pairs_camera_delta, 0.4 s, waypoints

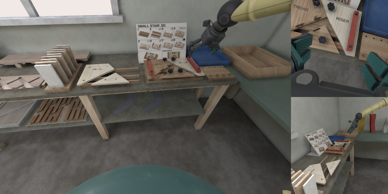R 311 -258 657, -3 23 97, 100 -5 4, 112. Base. Head -2 45. Camera 494, 0 -71 -71

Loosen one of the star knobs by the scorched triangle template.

position x=-84 y=+2 z=+42 rotation rx=-9.9 ry=+8.7 rz=+23.1 | base forward=+0 left=+0 turn_left=+0.0
